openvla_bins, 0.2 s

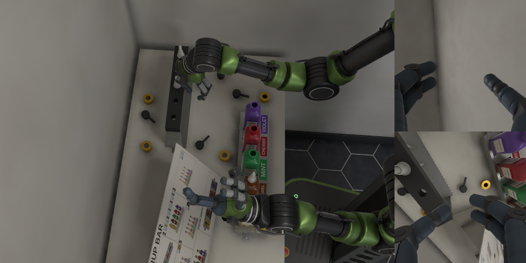R -6 -126 1445, 13 47 88, 88 35 -31, 25, tips 0 -21 145, 12 20 147, -12 21 146. L 20 115 889, -48 -37 -79, -88 18 45, 63, tips 0 41 146, 12 -40 147, -12 -40 146. Base. Camera 1548, -1 -41 -91

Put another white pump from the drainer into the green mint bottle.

107 103 145 132 126 136 51 128 128 128 128 128 128 128 128 128 128 128 128 128 128 128 128 128 128 128 128 128 128 128 128 128 128 128 128
